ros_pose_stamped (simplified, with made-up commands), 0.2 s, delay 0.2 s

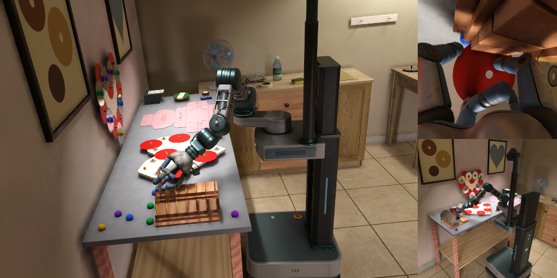R 580 454 68, 76 42 -50, -8 82 56, 113, tips 0 -66 157, 29 0 158, 0 66 158, 24 0 98. Base. Camera 240 1659 793, 9 -91 -41, -99 -6 -9
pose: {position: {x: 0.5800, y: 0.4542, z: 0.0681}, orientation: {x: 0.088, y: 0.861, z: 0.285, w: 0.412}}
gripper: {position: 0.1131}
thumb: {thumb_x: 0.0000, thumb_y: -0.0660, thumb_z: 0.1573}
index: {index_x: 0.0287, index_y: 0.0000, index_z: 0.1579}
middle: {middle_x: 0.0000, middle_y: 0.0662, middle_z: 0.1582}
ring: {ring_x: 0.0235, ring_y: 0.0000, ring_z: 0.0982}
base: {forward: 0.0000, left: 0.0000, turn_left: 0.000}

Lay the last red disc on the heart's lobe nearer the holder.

pose: {position: {x: 0.5729, y: 0.4429, z: 0.1140}, orientation: {x: 0.138, y: 0.867, z: 0.308, w: 0.367}}
gripper: {position: 0.0980}
thumb: {thumb_x: 0.0000, thumb_y: -0.0660, thumb_z: 0.1583}
index: {index_x: 0.0286, index_y: 0.0000, index_z: 0.1580}
middle: {middle_x: 0.0000, middle_y: 0.0632, middle_z: 0.1572}
ring: {ring_x: 0.0234, ring_y: 0.0000, ring_z: 0.0982}
